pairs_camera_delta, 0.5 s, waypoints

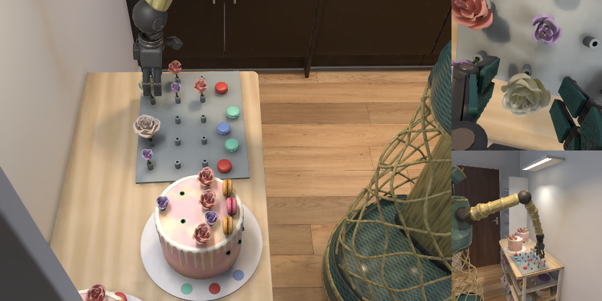R -211 -201 1481, -8 61 79, 7 79 -61, 74. Camera 1169, 0 -60 -80

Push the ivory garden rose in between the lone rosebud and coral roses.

position x=-2 y=+9 z=+14 rotation rx=+0.0 ry=+0.0 rz=+0.7
